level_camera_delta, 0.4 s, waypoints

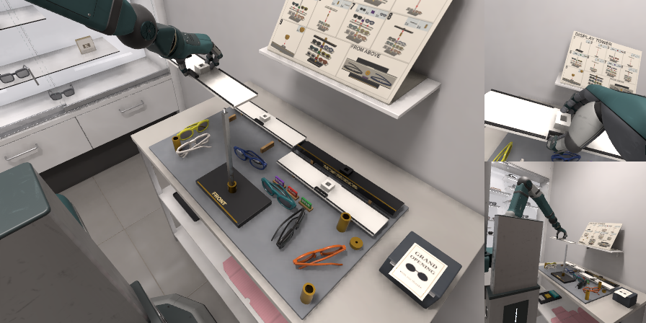R -125 349 694, -9 88 47, 89 -14 43, 50, tips 15 10 125, 21 73 125, 4 77 125. Base. Camera 712, -2 71 70, 100 3 0

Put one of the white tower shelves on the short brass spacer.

R466488461500499500485t500522497i499486497m500494498 B500500500
